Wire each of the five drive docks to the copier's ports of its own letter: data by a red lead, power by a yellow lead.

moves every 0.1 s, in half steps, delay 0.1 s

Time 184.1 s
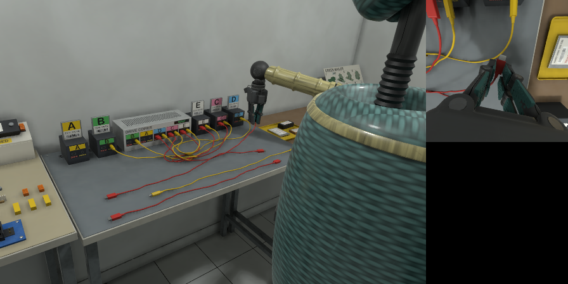C524 R549626608500600500592501539016e650580544

R474496533502464501500
R471500538502474501500
R467506541503486499500
R469520537
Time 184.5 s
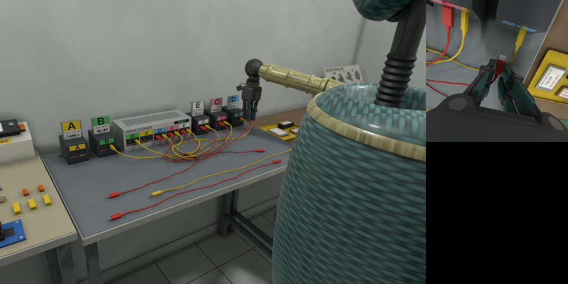C524 R544626617499600500581501559016e642577548

R473530530
R483532518500500500500
R491528507
hold
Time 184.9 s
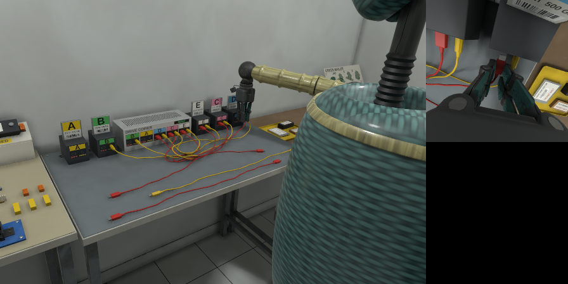C524 R539632623500600500580500560016e636575551

R498504496
hold
hold
hold
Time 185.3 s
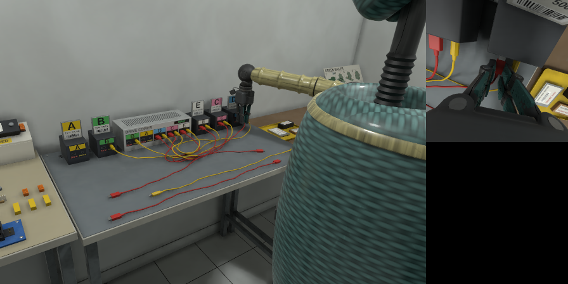C524 R539633624499600500580500560016e636575551

hold
R499498495
R498498492
hold
R497500494
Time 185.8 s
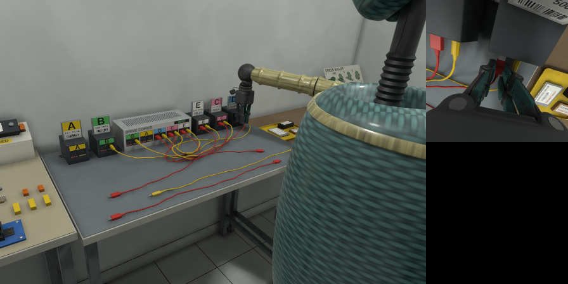C524 R539633623499600501580500560016e637575551

R496500495
hold
hold
R498500499
